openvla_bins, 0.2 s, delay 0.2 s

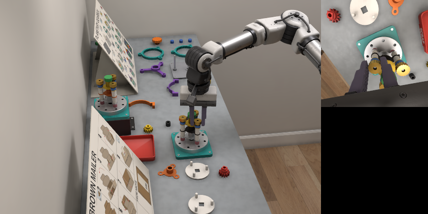R 120 46 1407, 3 83 55, -100 -3 9, 24. Base. Camera 1740, -3 -83 -55

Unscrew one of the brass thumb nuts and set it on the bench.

129 127 129 124 57 81 34 128 128 128
